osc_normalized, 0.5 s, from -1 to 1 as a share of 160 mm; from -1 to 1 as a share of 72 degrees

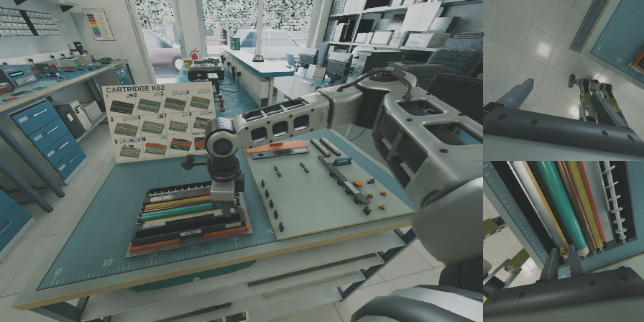R 391 -122 63, 0 0 -100, 90 -44 0, 19. L 333 391 220, 0 0 -100, 0 -100 0, 110. Base. Head -25 37. Camera 119 -37 429, 72 -34 -60, -42 -91 0

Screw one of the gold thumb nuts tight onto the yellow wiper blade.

[0.000, 0.000, 0.000, 0.001, 0.002, 0.780, 0.65, 0.000, 0.000, 0.000, 0.000, 0.000, 0.000, -1.00, 0.000, 0.000, 0.000, 0.000, 0.000]
